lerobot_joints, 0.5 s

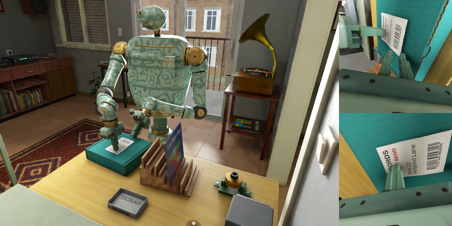R joints 45 3 -46 72 75 -118 5, 489 -32 76, 3 11 -99, -98 20 -1, 0. L joints 13 14 -66 114 -5 -94 -8, 377 8 95, 82 -8 -56, -54 21 -82, 16. Torso joints 495. Base. Camera 1243 522 662, -86 -31 -40, -35 94 1
{"right_j1.pos": 45.3, "right_j2.pos": 3.2, "right_j3.pos": -46.1, "right_j4.pos": 71.6, "right_j5.pos": 75.3, "right_j6.pos": -118.0, "right_j7.pos": 4.5, "right_grip.pos": 0, "left_j1.pos": 12.5, "left_j2.pos": 13.8, "left_j3.pos": -65.6, "left_j4.pos": 114.5, "left_j5.pos": -4.8, "left_j6.pos": -94.3, "left_j7.pos": -8.5, "left_grip.pos": 15, "t1.pos": 495.1, "forward.pos": 0.0, "left.pos": 0.0, "turn_left.pos": 0.0}

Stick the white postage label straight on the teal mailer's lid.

{"right_j1.pos": 43.1, "right_j2.pos": 4.6, "right_j3.pos": -46.6, "right_j4.pos": 78.9, "right_j5.pos": 78.7, "right_j6.pos": -123.4, "right_j7.pos": 11.1, "right_grip.pos": 0, "left_j1.pos": 16.9, "left_j2.pos": 35.0, "left_j3.pos": -64.4, "left_j4.pos": 126.7, "left_j5.pos": 4.9, "left_j6.pos": -78.8, "left_j7.pos": -17.0, "left_grip.pos": 15, "t1.pos": 494.9, "forward.pos": 0.0, "left.pos": -0.1, "turn_left.pos": 0.0}
